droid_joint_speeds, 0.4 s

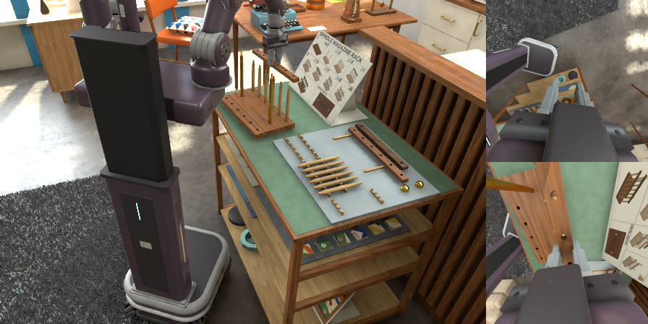R joints 13 33 33 68 -1 46 -55, 525 -302 229, -1 0 -100, 68 -73 -1, 25. L joints 22 -2 28 126 1 28 75, 311 272 300, 0 1 -100, 99 13 0, 34. Torso joints 844. Base. Camera -985 -625 908, 75 23 -62, 29 -96 -1

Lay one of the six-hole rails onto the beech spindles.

[-0.02, 0.01, -0.01, -0.01, -0.01, 0.01, 0.02, 1.00, 0.00, 0.00, 0.00, 0.00, 0.00, 0.00, 0.00, 0.64, 0.000, 0.000, 0.000, 0.000]
